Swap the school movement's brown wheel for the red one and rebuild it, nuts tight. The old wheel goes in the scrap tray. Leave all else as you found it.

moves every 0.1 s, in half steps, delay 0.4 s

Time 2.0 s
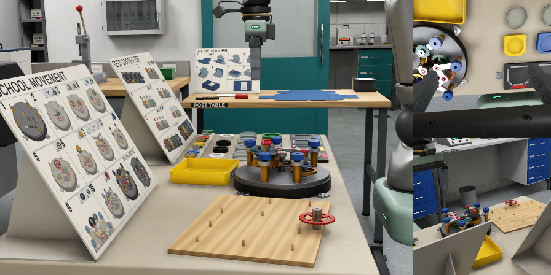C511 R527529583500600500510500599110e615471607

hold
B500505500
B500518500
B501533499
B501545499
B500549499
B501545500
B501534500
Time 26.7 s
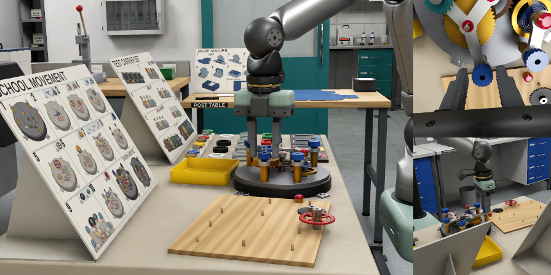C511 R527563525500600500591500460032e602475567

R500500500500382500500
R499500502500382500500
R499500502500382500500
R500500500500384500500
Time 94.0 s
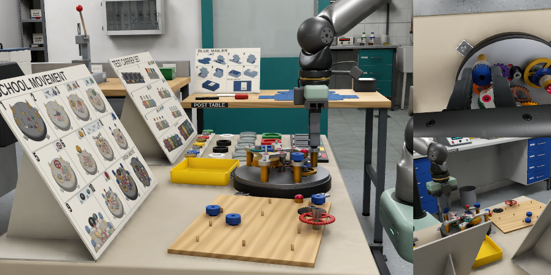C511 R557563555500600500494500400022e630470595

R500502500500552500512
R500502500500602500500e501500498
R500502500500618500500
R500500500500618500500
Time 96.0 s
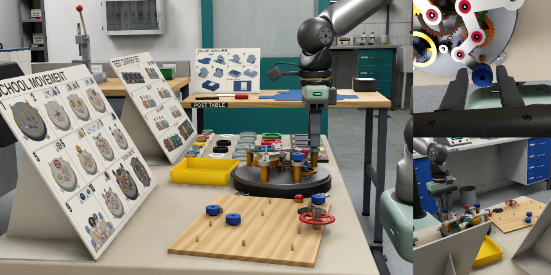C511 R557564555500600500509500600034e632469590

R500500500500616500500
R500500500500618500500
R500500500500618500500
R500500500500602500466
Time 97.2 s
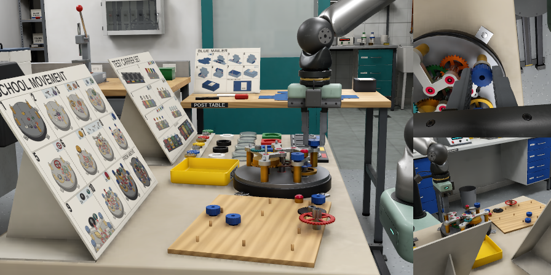C511 R557564555500600500599500487024e633469587

R500500500500382500500
R498500499500382500500
R498500499500382500500
R498500499500384500500
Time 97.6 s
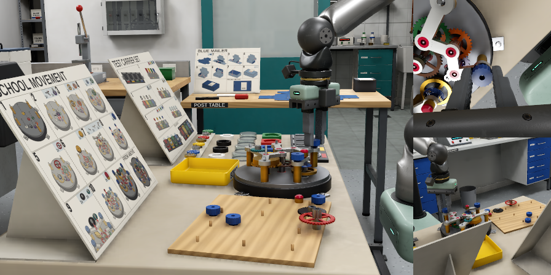C511 R557564555500600500572500570024e632469589

R498500499500384500500
R498500499500382500500
R498500499500382500500e493500510
R498500499500382500500
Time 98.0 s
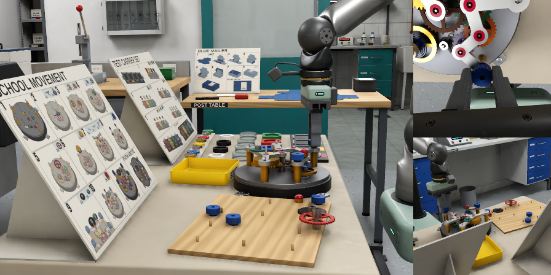C511 R557564555500600500501500600024e632469590

R498500499500382500500
R498500499500382500500
R498500499500384500500
R501500498500384500500
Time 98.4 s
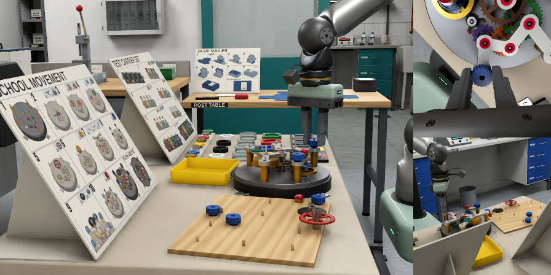C511 R557564555500600500416500554024e632469591

R501500498500382500500
R501500498500382500500e492502512
R500500500500382500500
R500500500500398500510
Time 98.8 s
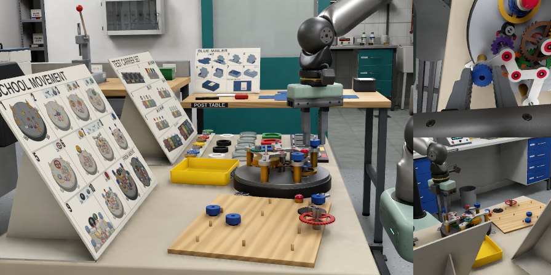C511 R557564555500600500405500468024e631469592

R500500500500480500500
R500500500500568500500
R500502500500608500500
R500502500500616500500
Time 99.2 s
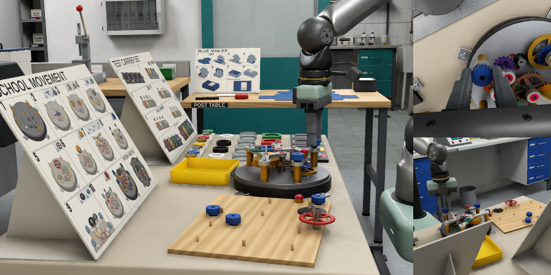C511 R557563555500600500466500406024e630470595

R500500500500614500500
R500498500500614500500
R500500500500614500500
R500500500500614500500
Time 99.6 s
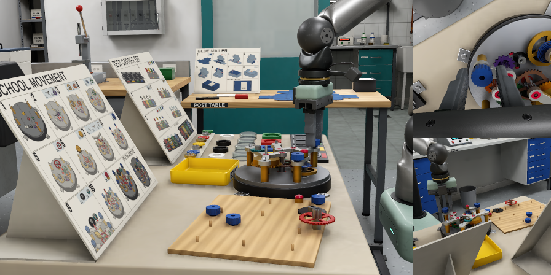C511 R557563555500600500451500413034e630470594

R500500500500614500500
R500500500500614500500e498500499
R500500500500614500500
R500500500500614500500
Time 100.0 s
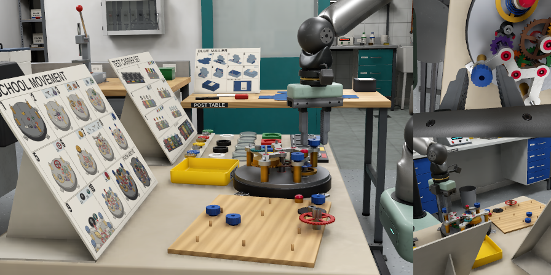C511 R557564555500600500400500493034e631469592

R500500500498614499500
R500500500498614499500
R500500500500614500500
R500500500500612500500
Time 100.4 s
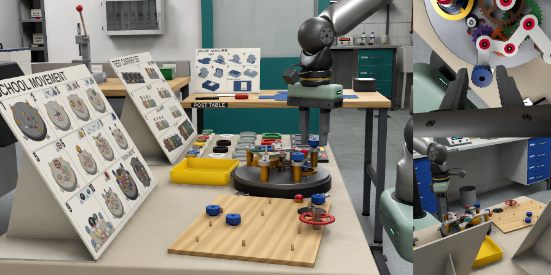C511 R557564555500600500423500564034e632469591

R500500500500614500500
R500500500500614500500
R500500500500614500500
R500500500500614500500
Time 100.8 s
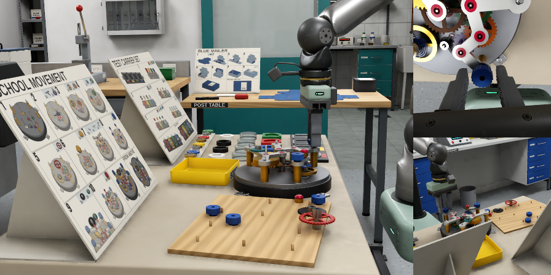C511 R557564555500600500511500599034e632469590

R500500500500614500500
R500500500500614500500
R500500500500614500500e501502503
R500500500500606500500
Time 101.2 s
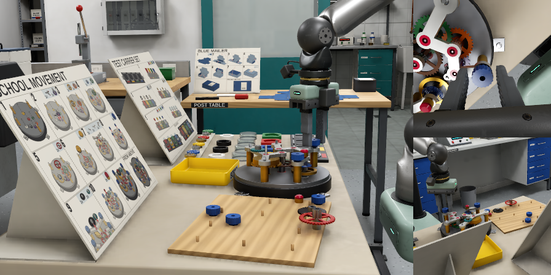C511 R557564555500600500583500556034e633469588

R501500498500566500500
hold
hold
hold
